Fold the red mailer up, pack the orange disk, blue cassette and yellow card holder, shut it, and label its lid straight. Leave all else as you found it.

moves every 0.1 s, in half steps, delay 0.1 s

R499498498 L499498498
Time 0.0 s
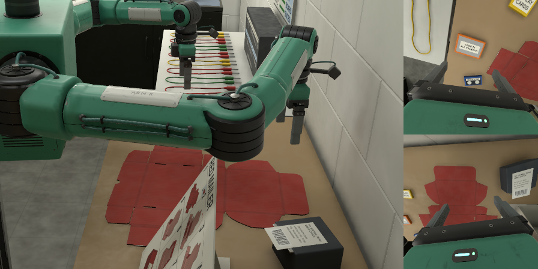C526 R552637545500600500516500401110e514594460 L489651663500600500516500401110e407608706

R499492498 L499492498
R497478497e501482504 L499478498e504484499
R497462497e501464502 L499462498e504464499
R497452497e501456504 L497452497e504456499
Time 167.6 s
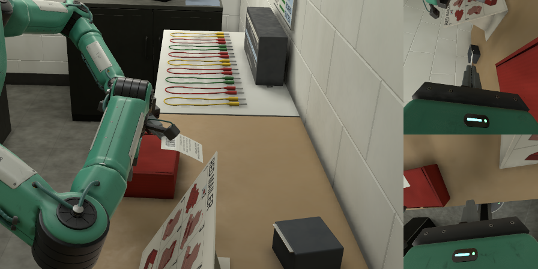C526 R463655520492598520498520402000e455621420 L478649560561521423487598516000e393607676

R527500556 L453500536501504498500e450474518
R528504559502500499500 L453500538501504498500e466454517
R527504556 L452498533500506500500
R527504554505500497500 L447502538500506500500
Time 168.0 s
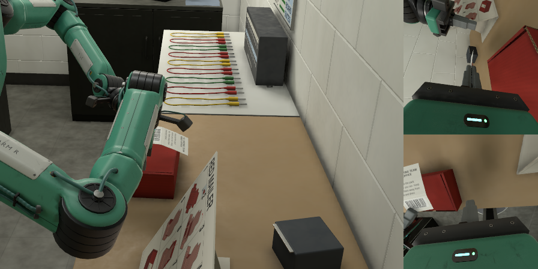C526 R469656533492597521499521402000e460621432 L468650569559521422488598517000e383598680

R529502557 L432506552498506499500
R523502547 L433518547498508499500
R510500522 L466538515
R503500503 L494542492
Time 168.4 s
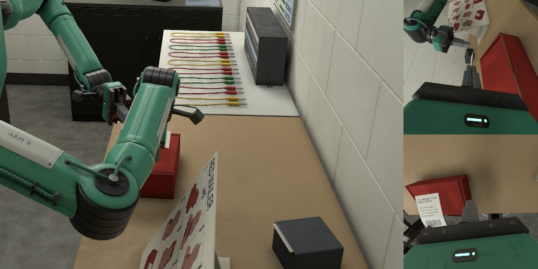C526 R475657544493597523499523403000e462621441 L455653580555520419489598517000e374592682

L504522489
L502504494502500501500
hold
hold
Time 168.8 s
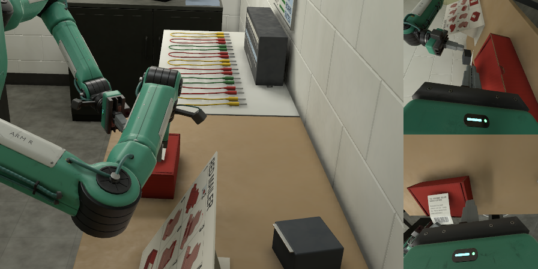C526 R475657544493597523499523403000e462621441 L456658578555521419488598517000e376593681

hold
hold
R500498494 L499498496
R499498491 L500500494
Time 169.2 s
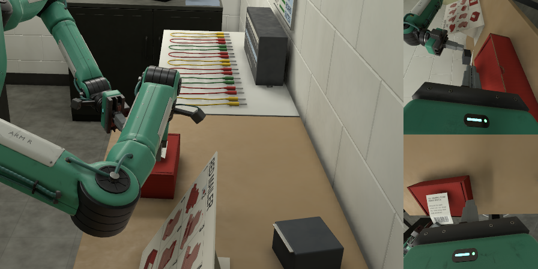C526 R475657544493597523499523403000e462621441 L456658578555521419488598517000e376593681

hold
L497498497
hold
hold
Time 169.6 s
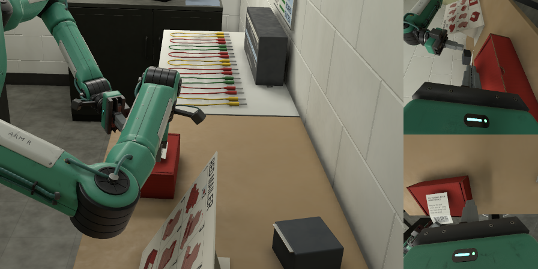C526 R475657543493597523499523403000e462621440 L456658578555521419488598517000e376594681

R495504522 L496512499
R494510546 L494528500
R494516569 L493532504
R494522580 L494528505
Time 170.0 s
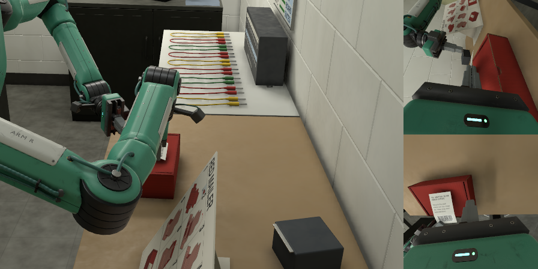C526 R475659550493597523499523403000e463621449 L455662578555521419488598517000e378596681

R496524574 L494524505
R498522560502502499500 L493522502
R497522549 L494514500
R498520541
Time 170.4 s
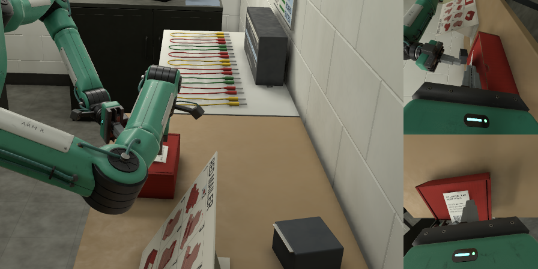C526 R474664566493597524498524403000e462623463 L454667579555521419488598517000e379597680

R499518525 L499498498
R498518506e492514512
R499518498
R499520496
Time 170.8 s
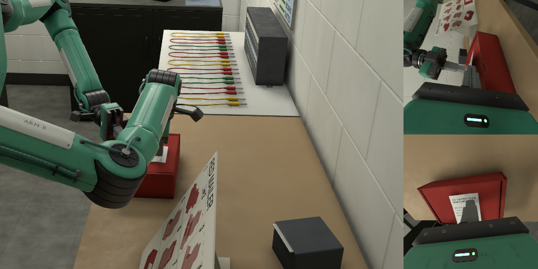C526 R474669571493597524498524403000e461625466 L454667579555521419488598517000e379597680

R497520497
R498516499 L499498498500500500513
R499514498 L496494499
R499514498 L498490499
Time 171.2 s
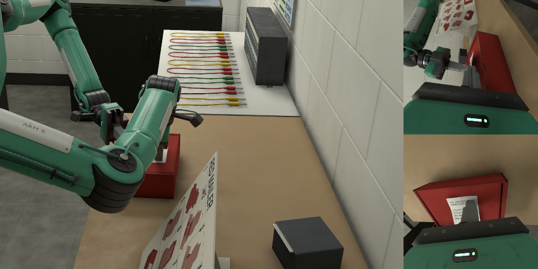C526 R474671571494597525498524403000e460626466 L454667579555521419488598517013e379597680

hold
L498496499
L491494510
L482492524
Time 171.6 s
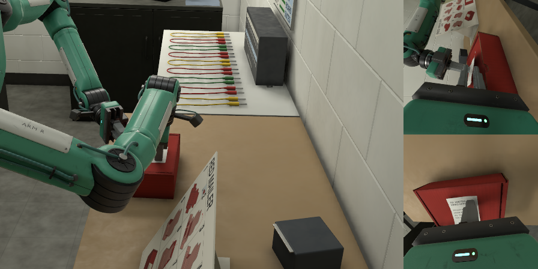C526 R474671571494597525498525403000e460626466 L454666580555521419488598517013e377596681

L478492531
L475488532
L472472537
L471456541
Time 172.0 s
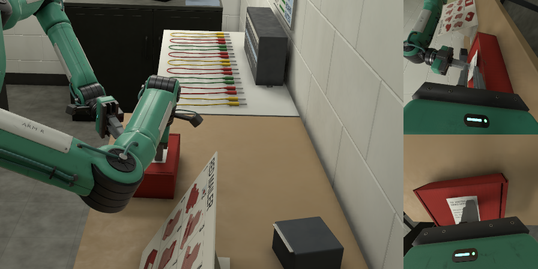C526 R474671571494597525498524403000e460626466 L449664587555521419488598517013e369589682

L474450538
L479456527
L488476513
L497492503
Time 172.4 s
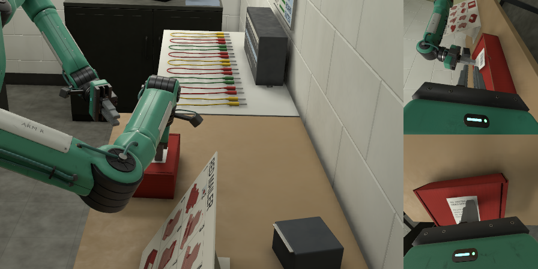C526 R474671571494597525498524403000e460626466 L444654595555521419488598517013e358582682

hold
hold
hold
hold
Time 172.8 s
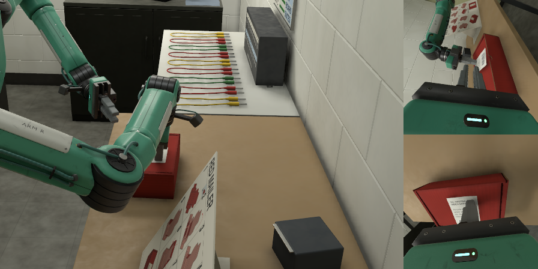C526 R474671571494597525498524403000e460626466 L444654595555521419488598517013e358582682

hold
L500498500
hold
hold
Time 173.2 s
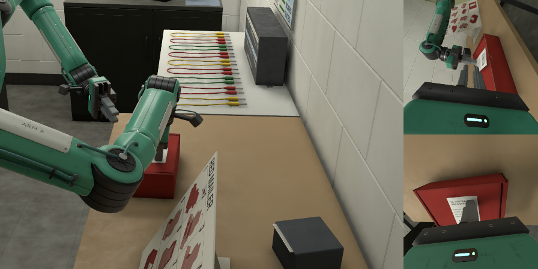C526 R474671571494597525498524403000e460626466 L444654595555521419488598517013e358582682

hold
R491494501
R481478507
R458480521
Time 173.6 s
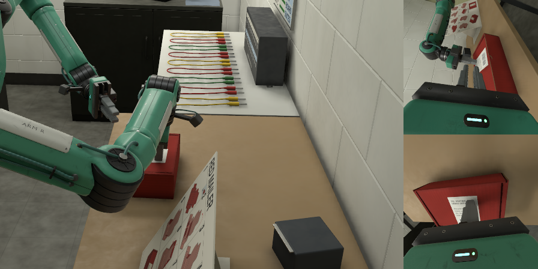C526 R473671571494597524498524403000e461625467 L444654595555521419488598517013e358582682

R444496527
R457514518
R484522505
R496516499
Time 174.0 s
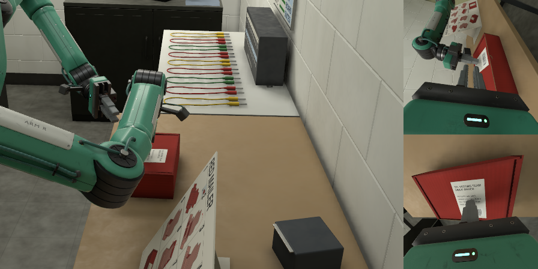C526 R465671576494597524498524403000e460627470 L444654595555521419488598517013e357581682

R497506497
R489490496
R475478499
R458484500e496508505
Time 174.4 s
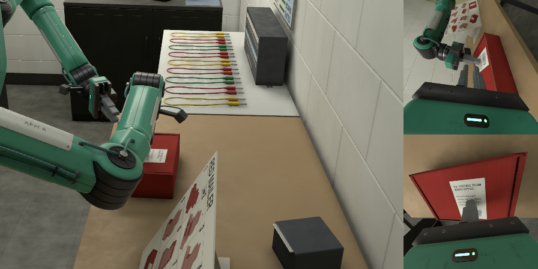C526 R463670576494597524498524403000e460626470 L444654595555521419488598517013e358582682

R448500499e490518505
R463516497
R486524498
R499516498
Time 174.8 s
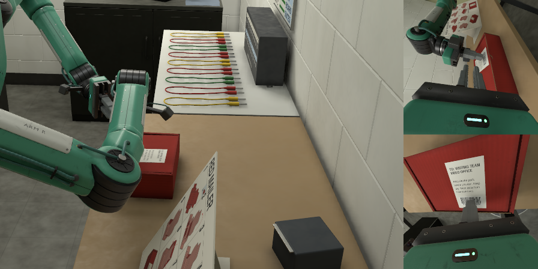C526 R455672576494597524498524403000e458630470 L444654595555521419488598517013e358581682

hold
hold
R499482498 L492480506500500500521
R500454494500500500514 L487460515500500500540
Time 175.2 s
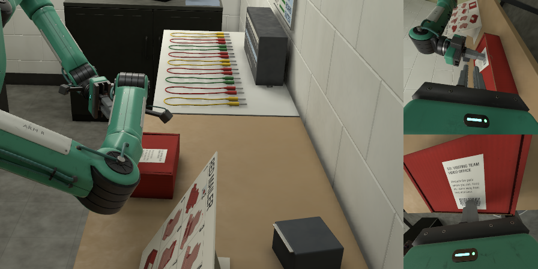C526 R455671576494597524498524403000e458629470 L444653596555521419488598517022e356580682

R499426477 L481448521500500500540
R498414451500500500540 L479442521500500500540
R498424424500500500528e515476444 L481440521500500500527e460450488
R500442406500500500534e509486423 L483442522500500500528e471442485
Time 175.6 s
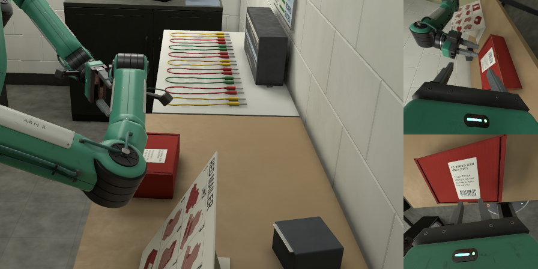C526 R455654566494597524498524403042e462622462 L440641601555521419488598517088e345570679

R500448398e505486414 L483448520e477442485
R501448396499500502532 L485454516e484450485
R500448398 L491472510e492472491
R499450401498498501519 L495490503
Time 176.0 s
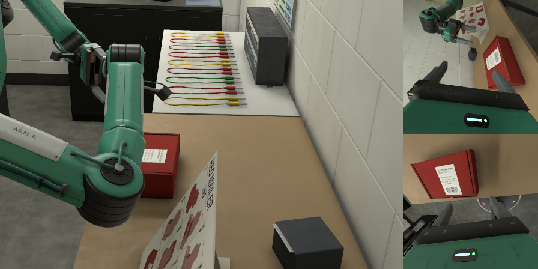C526 R456643544494597525498525403095e463619442 L437632605555521419488598517110e341559676

R499460420
R499470441500500500500
R498484466
hold
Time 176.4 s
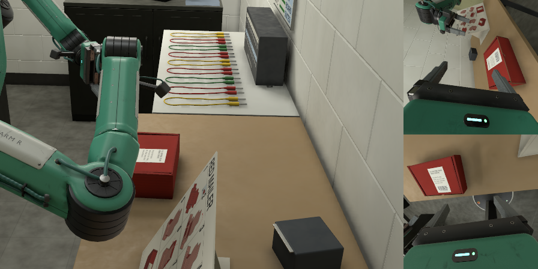C526 R456637531494597525498525403110e461615430 L437632605555521419488598517110e341559676

hold
hold
hold
hold
